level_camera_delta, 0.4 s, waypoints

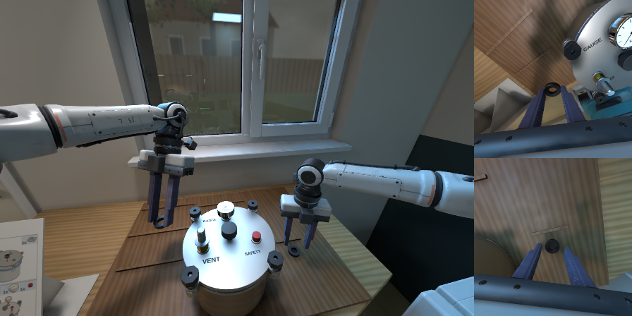R 193 459 359, 0 100 0, 98 0 -18, 52. L -192 301 302, -12 92 -38, 96 0 -29, 35. Base. Camera 515, 0 41 91, 100 0 0

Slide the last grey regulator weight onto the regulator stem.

R500500500 L614458433499457499490 B500500500
